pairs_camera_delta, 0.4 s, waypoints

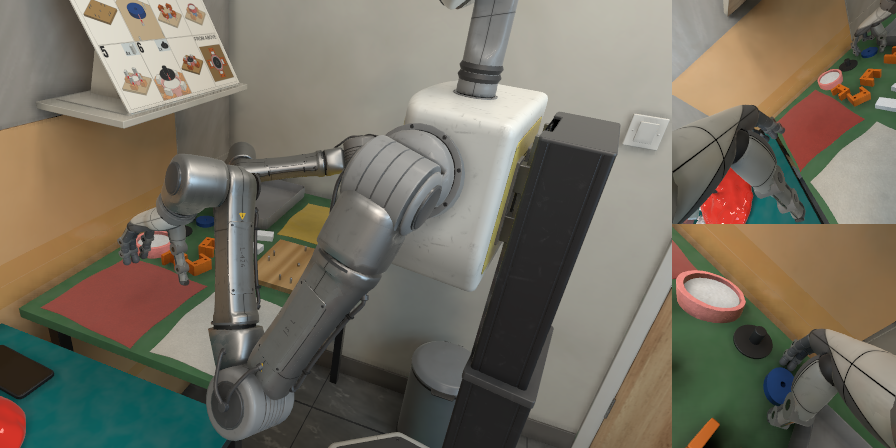R -394 -15 1428, -10 88 46, -98 -16 9, 67, tips 12 9 134, 25 92 135, 7 92 136, -11 43 71. L -320 76 875, -10 88 46, 86 30 -40, 104, tips 9 10 133, 25 -112 135, 6 -113 135, -11 -113 131. Base. Camera 696, 10 -88 -46

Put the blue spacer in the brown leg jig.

R: position x=+0 y=+1 z=+1 rotation rx=-0.1 ry=+0.1 rz=-0.2 grip=-10 thumb thumb_x=+1 thumb_y=+4 thumb_z=+0 index index_x=+0 index_y=-7 index_z=+0 middle middle_x=+0 middle_y=-5 middle_z=+0 ring ring_x=+0 ring_y=+0 ring_z=+0 | L: position x=+0 y=+0 z=+0 | base forward=+0 left=+0 turn_left=+0.0
